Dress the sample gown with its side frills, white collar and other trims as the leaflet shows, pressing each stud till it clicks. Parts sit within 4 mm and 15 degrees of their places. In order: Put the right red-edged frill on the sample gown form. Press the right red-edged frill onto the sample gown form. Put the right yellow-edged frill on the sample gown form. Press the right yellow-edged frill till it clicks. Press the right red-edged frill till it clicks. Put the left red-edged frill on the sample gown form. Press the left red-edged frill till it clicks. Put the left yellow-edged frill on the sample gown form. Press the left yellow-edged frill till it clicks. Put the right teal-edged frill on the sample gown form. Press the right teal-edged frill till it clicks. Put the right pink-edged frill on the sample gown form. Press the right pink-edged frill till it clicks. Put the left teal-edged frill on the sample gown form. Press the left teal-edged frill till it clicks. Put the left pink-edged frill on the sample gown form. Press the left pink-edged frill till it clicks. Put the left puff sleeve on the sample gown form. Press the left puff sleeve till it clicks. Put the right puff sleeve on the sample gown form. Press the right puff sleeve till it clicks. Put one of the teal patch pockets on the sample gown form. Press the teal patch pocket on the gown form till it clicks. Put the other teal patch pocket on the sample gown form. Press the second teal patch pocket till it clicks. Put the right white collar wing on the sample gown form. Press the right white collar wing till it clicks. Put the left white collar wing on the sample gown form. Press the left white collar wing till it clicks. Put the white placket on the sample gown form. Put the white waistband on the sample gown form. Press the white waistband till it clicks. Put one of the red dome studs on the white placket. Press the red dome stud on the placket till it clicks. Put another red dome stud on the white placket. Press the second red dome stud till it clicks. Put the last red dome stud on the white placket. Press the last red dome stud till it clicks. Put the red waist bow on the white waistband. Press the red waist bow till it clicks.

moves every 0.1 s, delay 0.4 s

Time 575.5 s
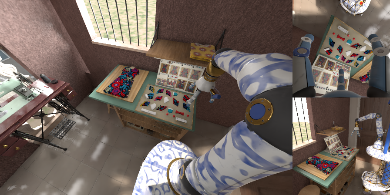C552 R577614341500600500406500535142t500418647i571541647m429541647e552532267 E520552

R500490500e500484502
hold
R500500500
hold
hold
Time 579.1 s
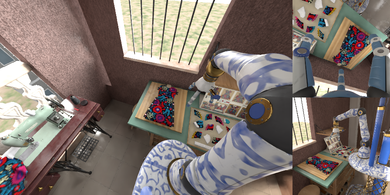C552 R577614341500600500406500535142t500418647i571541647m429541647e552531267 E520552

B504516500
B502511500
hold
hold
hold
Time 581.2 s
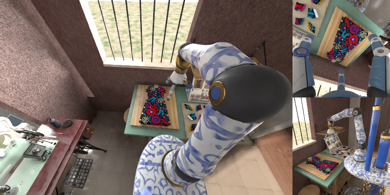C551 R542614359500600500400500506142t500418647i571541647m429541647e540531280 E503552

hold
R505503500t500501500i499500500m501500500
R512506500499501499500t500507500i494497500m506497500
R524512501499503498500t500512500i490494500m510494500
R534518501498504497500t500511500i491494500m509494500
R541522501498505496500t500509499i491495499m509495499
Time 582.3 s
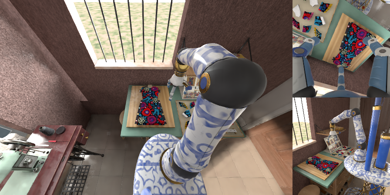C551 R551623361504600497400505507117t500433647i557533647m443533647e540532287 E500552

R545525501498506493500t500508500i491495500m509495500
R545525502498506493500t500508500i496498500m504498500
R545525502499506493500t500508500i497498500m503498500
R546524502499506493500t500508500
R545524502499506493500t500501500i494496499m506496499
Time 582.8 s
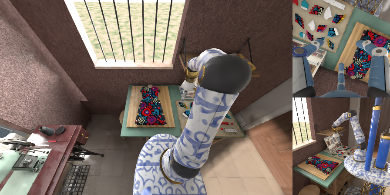C551 R573635361513599492402514516091t500442647i544526647m456526647e544536297 E500552

R545525502499505493500t500510498i483490496m517490496
R545525501499505493500t500501500i499499500m501499500
R546525501499506493500t500502500i505503501m495503501
R545525502499506493500
R545525502500505492500
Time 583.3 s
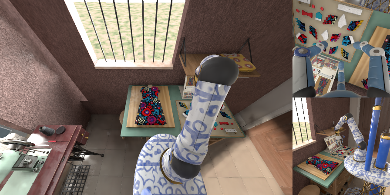C551 R599649362524596485407527527071t500453647i536521646m464521646e551544310 E500552

R545525502500505492500
R545525502500505492500
R546525502500506492500
R546525502500505492500
R546525502500505493500
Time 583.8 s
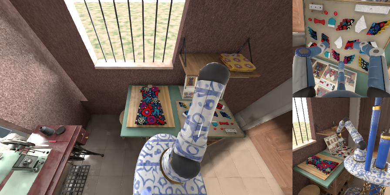C551 R623662362533592480414538535071t500456646i537522647m462522647e560556322 E500552

R545525502500504493500
R542523501500504494500
R538521501501503495500
R528515502
R517509502501500498500
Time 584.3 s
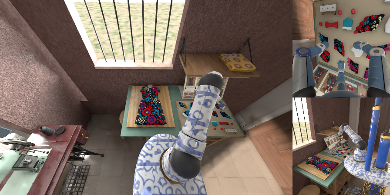C551 R647675362541587475423548542072t500456646i538522647m462522647e571574330 E500552

R508504501
hold
hold
hold
hold
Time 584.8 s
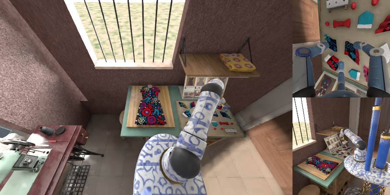C551 R662683363545585473428553545072t500456646i538522647m462522647e581590332 E500552

hold
hold
R500499501
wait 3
R499507500500501499500
R499514500499501499500
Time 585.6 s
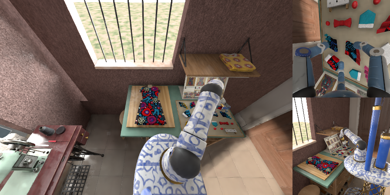C551 R663683363546585473428553545072t500456646i538522647m462522647e581590332 E500552

R498520500499501499500
R498521500499501499500
R498520500
R499516500500501500500
R500513500
R500510500
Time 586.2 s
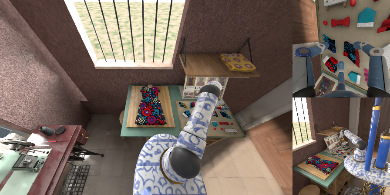C551 R662688363546584472429554545072t500456646i538522647m462522647e581594333 E500552

R500505500
hold
hold
hold
Rt500503500i497499500m503499500
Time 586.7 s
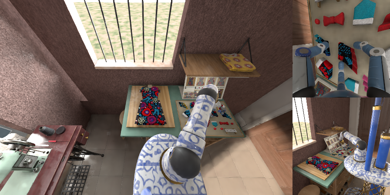C551 R662696363546584471430554546072t500456646i538522647m462522647e582601334 E500552

Rt500508500i496498500m504498500
Rt500506500i495498500m504498500
Rt500505500i496498500m504497500
Rt500504500i496498500m504497500
Ri499500500m501499500
Rt500501499i497499499m503499499
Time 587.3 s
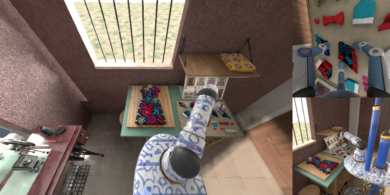C551 R662697363546584471430554546065t500461647i535520647m465521647e582601334 E500552

R500498500i497499499
R500494500t500499500
R500490500
R500488500
R500489500
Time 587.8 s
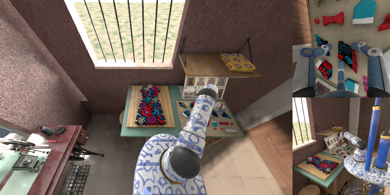C551 R662697363546584471430554546058t500465646i533519647m466518647e582601334 E500552

R500493500
hold
hold
hold
hold
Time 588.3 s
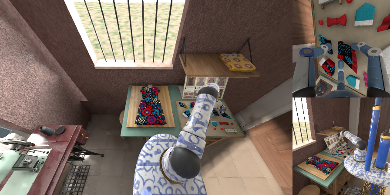C551 R662692363546584471430554546058t500464646i533518646m466518646e581598334 E500552

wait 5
R495495499502503500500
R488490499505508500500e489485502
R477484499510516499500
R468481499514523499500
R461483498517529500500
R457487498518532501500
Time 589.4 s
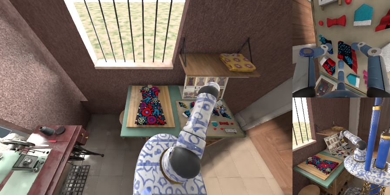C551 R660690363545585472431553549058t500464646i533518646m466518646e581596334 E500552

R456490498517534502500
R456492498516534502500
R456493498515534503500
R456493498514535504500
R456492498512536505500
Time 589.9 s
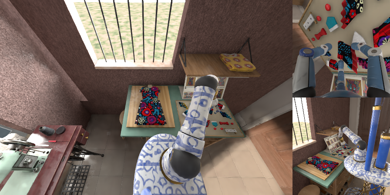C551 R642683362535591478464534587058t500464646i533518646m466518646e570580334 E500552

R456493498511536505500
R456494498510536505500
R456494498510537506500
R457495497508537507500
R457496497507537508500
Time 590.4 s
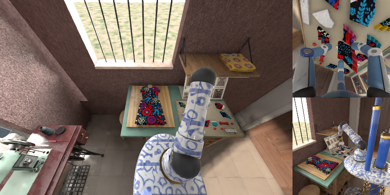C551 R619679362519597486523509597058t500464646i533518646m466518646e560568331 E500552

R456497498505536508500
R456497498504536508500
R455498498503536509500e483490493
R454500497502537510500
R450502498501537510500
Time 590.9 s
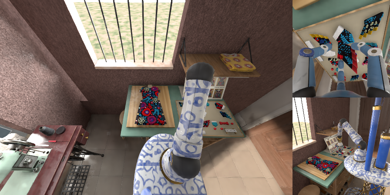C551 R596677361502600495578501563058t500464646i533518646m466518646e551558326 E500552

R449504498500535511500
R450504497499533511500
R455504497498530510500
R466503498498522508500
R479502499499513505500
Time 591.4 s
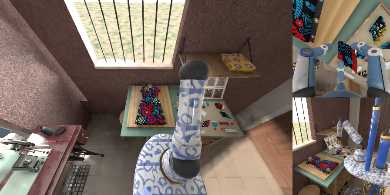C551 R570677360486599504599514502058t500464646i533518646m466518646e542553322 E500552

R490501500500506503500
hold
hold
hold
hold
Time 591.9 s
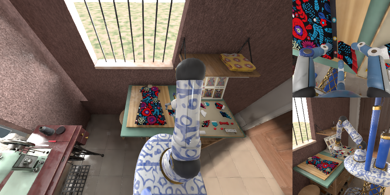C551 R552679360476597510589526463058t500464646i533518646m466518646e537551320 E500552

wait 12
R499502496500500502500
R498505492502500504500
R497511486504500508500
R496515480505499511500
R495517477506499513500
R494516477506499513500e532513508
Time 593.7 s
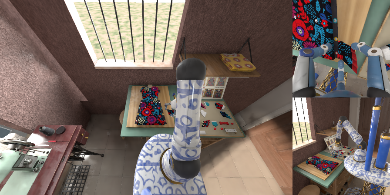C551 R552679359474596510589528463058t500464646i533518646m466518646e538551320 E500552

R495512482504500510500
R497508488503500506500
R499504494
hold
R500500499500500501500
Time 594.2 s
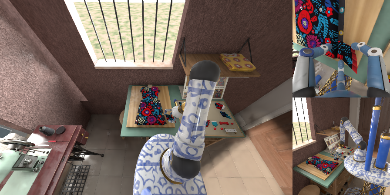C551 R549687350457589518582546467058t500464646i533518646m466518646e552555323 E500552

hold
R500500500
hold
hold
hold
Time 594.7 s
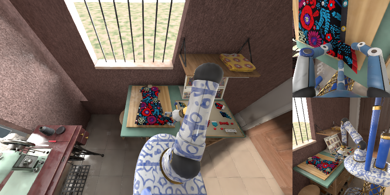C551 R548689347452586520580552469058t500464646i533518646m466518646e557557324 E500552

hold
R498504500
R496508499500500501500
R497509499
R498507500
R499503500501501500500
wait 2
